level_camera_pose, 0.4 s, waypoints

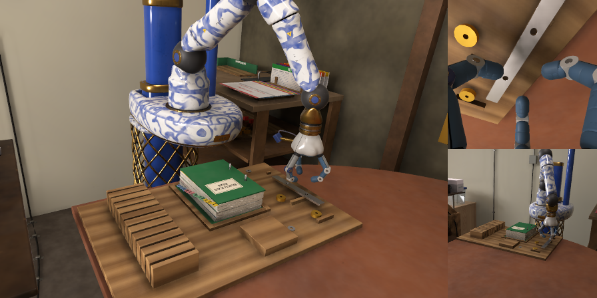R 264 459 886, 2 100 0, 83 -1 56, 48, tips 0 -32 133, 28 16 133, -28 16 133. Base. Camera 524, 2 39 92, 100 -6 0
R566615472502600500583499556048t500500500i500500500m500500500 B500500500

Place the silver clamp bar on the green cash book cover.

R566616472502600500584499554048t500501500
